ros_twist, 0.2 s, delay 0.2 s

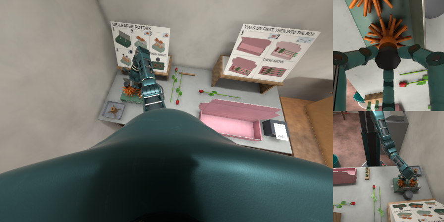R 567 174 186, 0 -1 -100, 55 -84 1, 36, tips 0 -27 152, 22 13 152, -23 13 152. Base. Camera 87 -1 863, 38 -1 -93, -2 -100 0

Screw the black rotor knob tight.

twist: {linear: {x: 0.000, y: 0.000, z: 0.000}, angular: {x: -0.02, y: -0.01, z: -2.09}}
gripper: {position: 0.020}
thumb: {thumb_x: 0.000, thumb_y: 0.008, thumb_z: -0.003}
index: {index_x: -0.015, index_y: -0.007, index_z: -0.007}
middle: {middle_x: 0.013, middle_y: -0.008, middle_z: -0.008}
cmd_vel: {linear: {x: 0.000, y: 0.000}, angular: {z: 0.00}}
